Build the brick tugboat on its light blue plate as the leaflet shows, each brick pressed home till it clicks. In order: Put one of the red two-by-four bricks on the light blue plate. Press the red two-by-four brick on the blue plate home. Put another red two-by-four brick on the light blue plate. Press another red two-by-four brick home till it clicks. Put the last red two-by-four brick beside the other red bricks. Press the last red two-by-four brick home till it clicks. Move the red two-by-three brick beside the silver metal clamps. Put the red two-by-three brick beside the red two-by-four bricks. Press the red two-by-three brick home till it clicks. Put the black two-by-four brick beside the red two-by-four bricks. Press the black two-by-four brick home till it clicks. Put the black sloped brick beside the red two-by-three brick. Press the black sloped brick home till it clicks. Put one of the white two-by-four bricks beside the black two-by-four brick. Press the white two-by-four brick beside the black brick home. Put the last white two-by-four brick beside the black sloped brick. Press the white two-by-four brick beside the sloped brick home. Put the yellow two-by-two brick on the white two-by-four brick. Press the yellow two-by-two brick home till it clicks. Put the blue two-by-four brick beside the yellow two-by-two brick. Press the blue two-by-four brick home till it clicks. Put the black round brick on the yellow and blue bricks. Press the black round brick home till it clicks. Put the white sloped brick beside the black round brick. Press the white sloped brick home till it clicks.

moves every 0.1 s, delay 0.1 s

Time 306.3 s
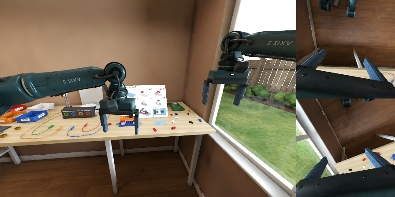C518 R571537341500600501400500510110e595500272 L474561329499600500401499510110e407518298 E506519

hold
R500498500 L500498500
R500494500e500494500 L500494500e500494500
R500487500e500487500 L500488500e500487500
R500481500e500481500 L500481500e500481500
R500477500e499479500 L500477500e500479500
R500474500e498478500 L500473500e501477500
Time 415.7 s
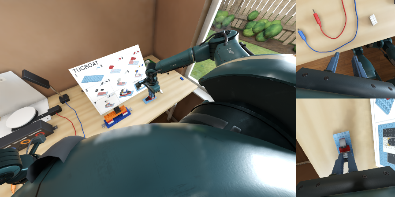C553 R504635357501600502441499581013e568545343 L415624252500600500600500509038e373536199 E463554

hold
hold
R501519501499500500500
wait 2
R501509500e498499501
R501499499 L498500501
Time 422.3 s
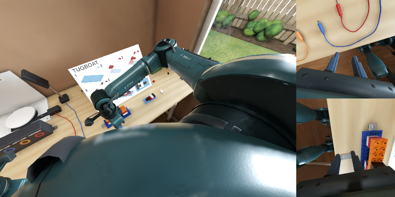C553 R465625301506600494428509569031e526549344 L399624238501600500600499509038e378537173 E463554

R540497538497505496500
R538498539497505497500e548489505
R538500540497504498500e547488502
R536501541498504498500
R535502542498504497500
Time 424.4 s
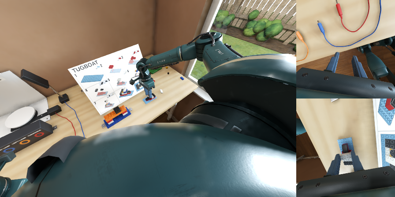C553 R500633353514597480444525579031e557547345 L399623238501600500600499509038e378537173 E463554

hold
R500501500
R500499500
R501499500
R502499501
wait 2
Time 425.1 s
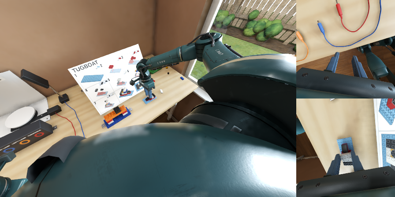C553 R501633354514597481443524579031e558547345 L399623238501600500600499509038e378537173 E463554

R500502500
R500504500
R500506500
R500506500
R500505500
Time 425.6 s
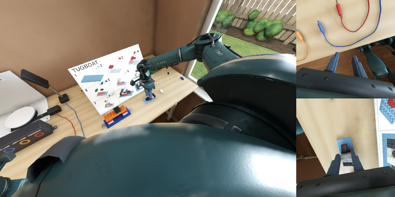C553 R501635354514597481444524579031e557548345 L399623238501600500600499509038e378537173 E463554

hold
hold
hold
R500501500502500501500
R500500500503500503500
R501500499503500503500
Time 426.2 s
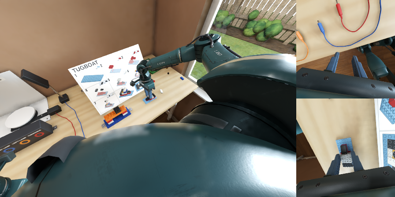C553 R501635354514598483443522579031e558548345 L399623238501600500600499509038e378537173 E463554

R501500498
R501500498
hold
R501500500501500500500
R501500499
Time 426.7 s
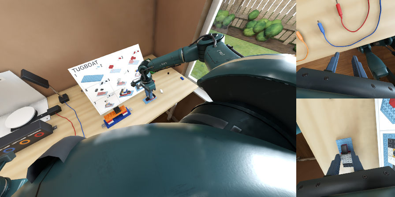C553 R501635353512598485443519580031e560547344 L399623238501600500600499509038e378537173 E463554

R501501499501500500500
R500503500501500501500
R500505500504500504500e506497499
R501507499508500507500
R501507499509500508500
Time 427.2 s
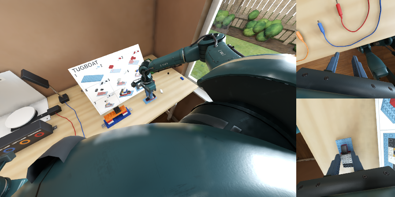C553 R501636353508599490442513581031e563546344 L399623238501600500600499509038e378537173 E463554

R501507499508500507500
R501507499505500504500
hold
R501506499
hold
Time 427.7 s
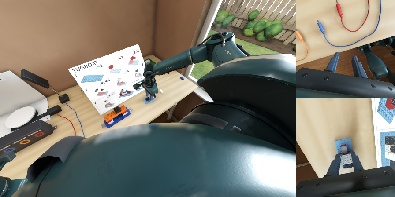C553 R501636353500600500442500581031e567546343 L399623238501600500600499509038e378537173 E463554

R501506499499500500510
R500503499499500500507
R499498501500500500506
hold
R500497501
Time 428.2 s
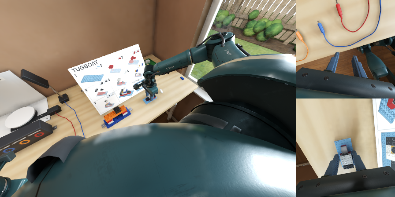C553 R501636353500600500442500581041e567546343 L399623238501600500600499509038e378537173 E463554

R500495500
R500491500
R501492501
R502497501
hold
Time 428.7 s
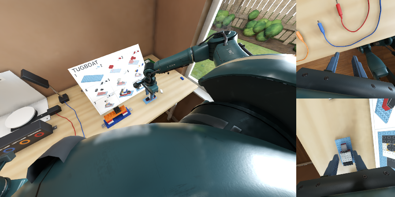C553 R502633353500600500442500581041e568545342 L399623238501600500600499509038e378537173 E463554

hold
R500500500500500500472
hold
hold
hold
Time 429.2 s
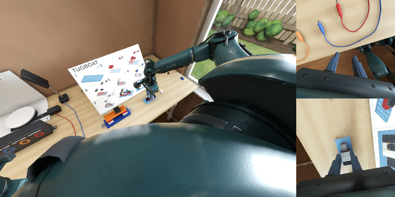C553 R502633353500600500442500581017e568545342 L399623238501600500600499509038e378537173 E463554

hold
hold
R500501500
R500506500
R500511500
R500513500498500501500
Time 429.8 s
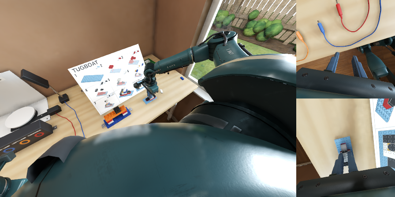C553 R502635354500600500442500581013e568545342 L399623238501600500600499509038e378537173 E463554

R501515500
R501516500500500499500
R501516500503500497500
R501516500502500499500
R501517500499500501500
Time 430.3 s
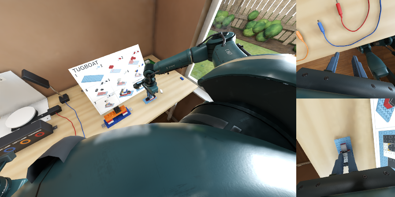C553 R502635354501600502442499581013e567546343 L399623239501600500600499509038e378537174 E463554

hold
R501517500498500500500
hold
hold
R501508500
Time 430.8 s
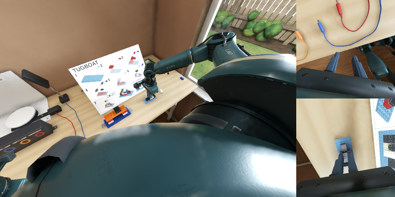C553 R501635354500600501442500581013e567546343 L399623239500600500600500509038e378537174 E463554

R500499500
R500488499
R500477499
R502465496
R504459493e516483495
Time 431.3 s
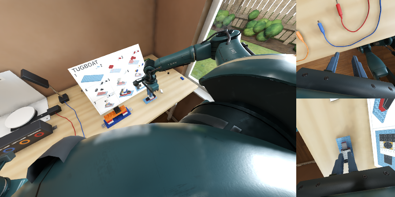C553 R502626353500600500442500581013e571542341 L399623238501600500600499509038e378537173 E463554

R508458487e520482493
R511462482e519485492
R512472480
R510482482
R506492489
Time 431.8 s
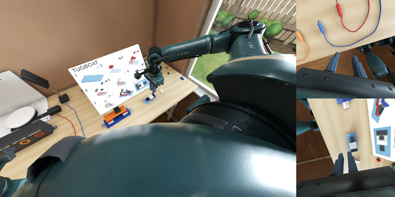C553 R507609344500600500442500581013e580536337 L399623238501600500600499509038e378537173 E463554

R502497496
hold
hold
hold
B500497504
B499492511
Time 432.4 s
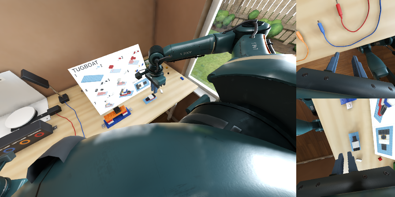C553 R508608343500600500442500581013e581536337 L399623238501600500600499509038e378537173 E463554

B499485519
B498479526
B498474533
B498470539
B498467543
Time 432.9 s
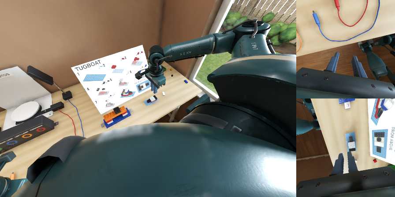C553 R508608343500600500442500581013e581536337 L399623238501600500600499509038e378537173 E463554

B498464546
B498463548
B499463549
B499464548
B498465546
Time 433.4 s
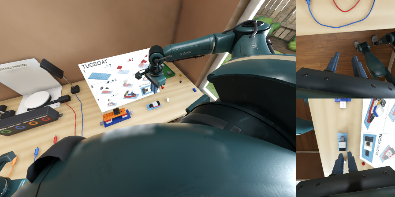C553 R508608343500600500442500581013e581536337 L399623238501600500600499509038e378537173 E463554

B498468542
B498472536
B499477530
B499482523
B499488516
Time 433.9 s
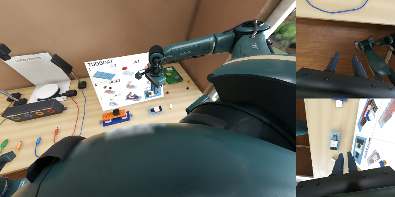C553 R508608343500600500442500581013e581536337 L399623238500600500600500509038e378537173 E463554

B499494508
hold
hold
hold
hold
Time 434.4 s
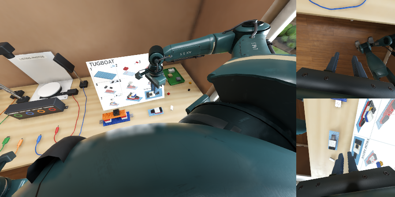C553 R508608343500600500442500581013e581536337 L399623238501600500600499509038e378537173 E463554

hold
E488496
E465486
E440476
E429472
E441476
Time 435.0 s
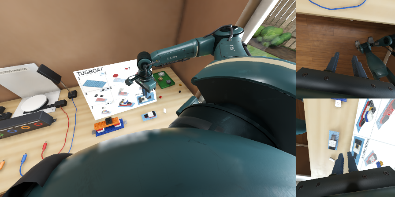C549 R487610342500600500428500569013e559538349 L400625218501600500596499528038e391538150 E452549

hold
hold
hold
hold
hold
hold
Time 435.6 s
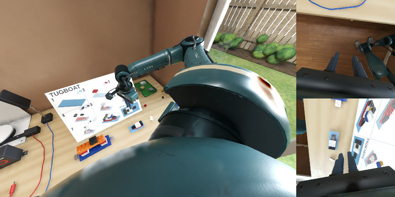C546 R473611339500600500420500560013e544539355 L402626205501600500592499539038e402539137 E445546

R501499500
R507495502500500499500
R514491507500501498518
R524495520500503495500
R532502532501505492500
R535506541501508491500
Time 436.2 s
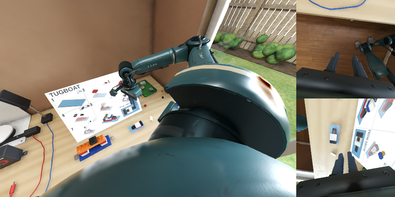C546 R482609346507600500422505563013e552539353 L402626205501600500592499539038e402539137 E445546

R534507543502510492500
R532507544502510493500
R531508544502510494500
R531509545503510496500
R531510544503510498500
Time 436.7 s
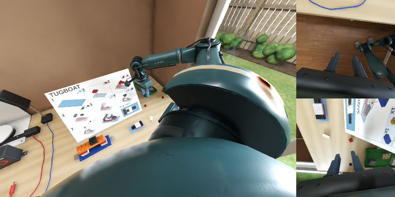C546 R499613369518598501436511576031e559540350 L402626205501600500592499539038e402539136 E445546

R530510543503510500500
R529512543502510501500
R530513543502510503500
R530515542502509504500
R530517541501506506500
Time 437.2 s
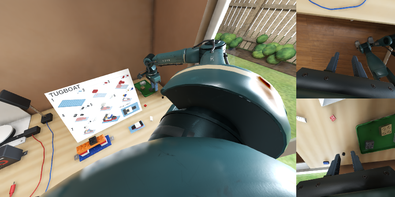C546 R514620391515599500450507586031e563540348 L402626205501600500592499539038e402539136 E445546

R529519539501504507500
R528523536500502508500
R526526530500500508500
R521528521501499506500e490504505
R515525511501500504500
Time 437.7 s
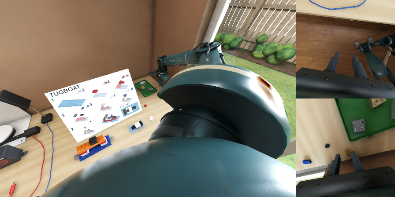C546 R528632408502600500452501588031e560543350 L402626205501600500592499539038e402539136 E445546

R507515505
R503506501500500501500
hold
hold
hold
hold
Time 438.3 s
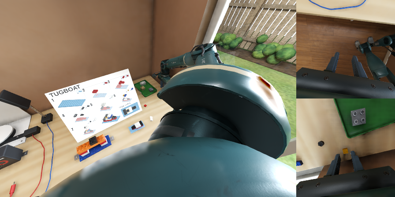C546 R530636409500600500452500588031e558544350 L402626205501600500592499539038e402539137 E445546

R499500500
R498500499
hold
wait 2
R499507500500501500500
R499514499
